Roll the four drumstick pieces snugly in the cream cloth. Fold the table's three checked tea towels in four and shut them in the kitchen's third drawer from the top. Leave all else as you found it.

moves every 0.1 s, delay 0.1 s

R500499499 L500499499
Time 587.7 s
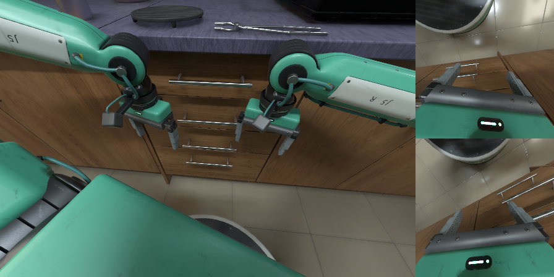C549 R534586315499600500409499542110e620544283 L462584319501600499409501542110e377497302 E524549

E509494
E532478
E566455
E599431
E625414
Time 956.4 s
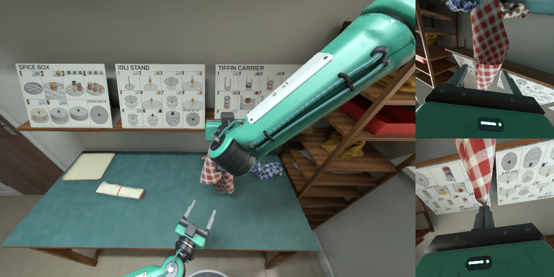C543 R511572352502525597400500502002e573489299 L495654314544500590410500544080e384648235 E500542

hold
hold
hold
hold
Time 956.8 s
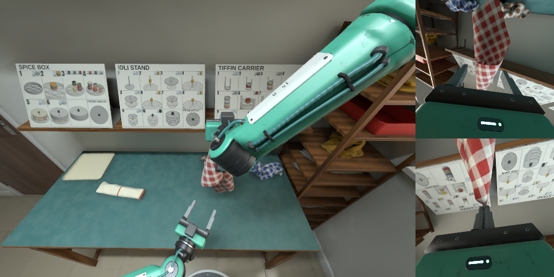C543 R511572352502525597400500502002e573489299 L495654314544500590410500544080e384648235 E500542

hold
hold
hold
hold
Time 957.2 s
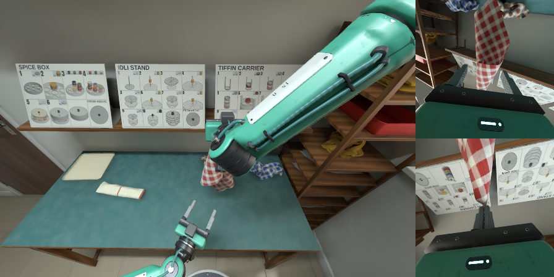C543 R511572352502525597400500502002e573489299 L495654314544500590410500544080e384648235 E500542

hold
hold
hold
hold
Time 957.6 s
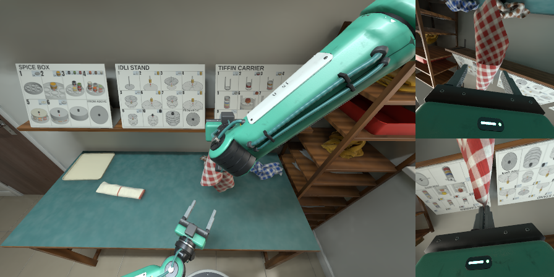C543 R511572352502525597400500502002e573489299 L495654314544500590410500544080e384648235 E500542

hold
hold
hold
hold
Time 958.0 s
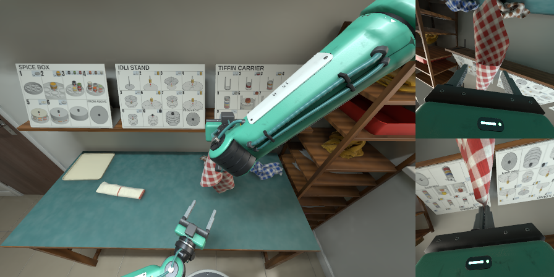C543 R511572352502525597400500502002e573489299 L495654314544500590410500544080e384648235 E500542

hold
hold
hold
hold
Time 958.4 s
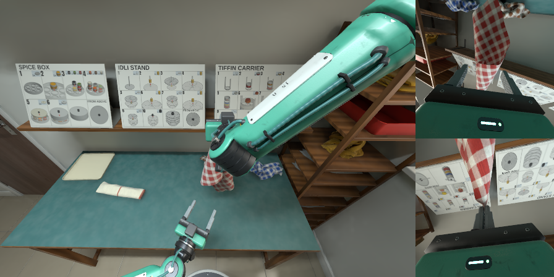C543 R511572352502525597400500502002e573489299 L495654314544500590410500544080e384648235 E500542

hold
hold
hold
hold
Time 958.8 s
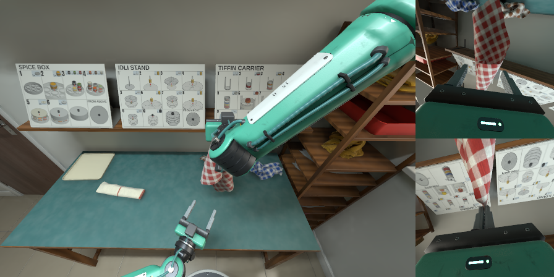C543 R511572352502525597400500502002e573489299 L495654314544500590410500544080e384648235 E500542

hold
hold
hold
hold
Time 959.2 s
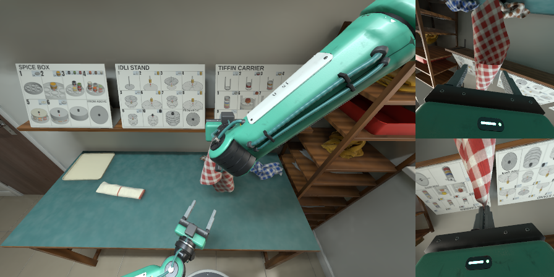C543 R511572352502525597400500502002e573489299 L495654314544500590410500544080e384648235 E500542

hold
hold
hold
hold
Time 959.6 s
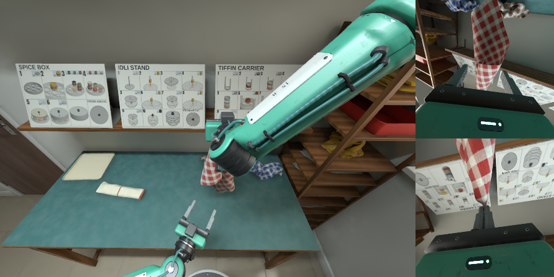C543 R511572352502525597400500502002e573489299 L495654314544500590410500544080e384648235 E500542

hold
hold
hold
hold
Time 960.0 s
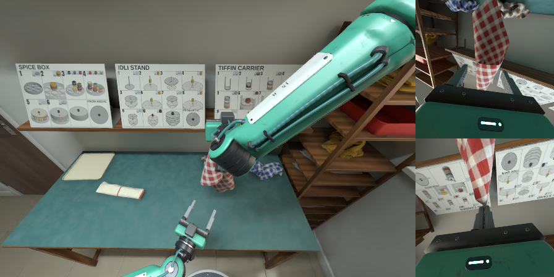C543 R511572352502525597400500502002e573489299 L495654314544500590410500544080e384648235 E500542

hold
hold
hold
hold
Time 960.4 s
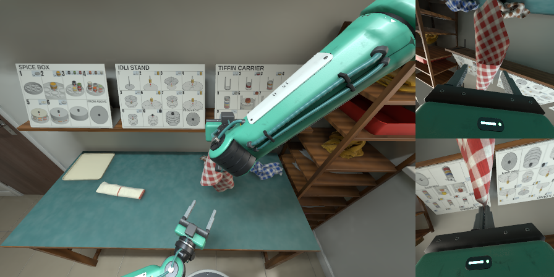C543 R511572352502525597400500502002e573489299 L495654314544500590410500544080e384648235 E500542

hold
hold
L505499505506499498493
L509499511512498496485
L511499514514498494500
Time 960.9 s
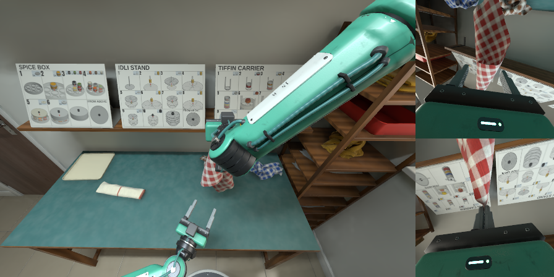C543 R511572352502525597400500502002e573489299 L497654317542491590409499542065e387650237 E500542

L511498513514499494492
L511498513514499494500
L511498513515498494493
L511498513515498494500
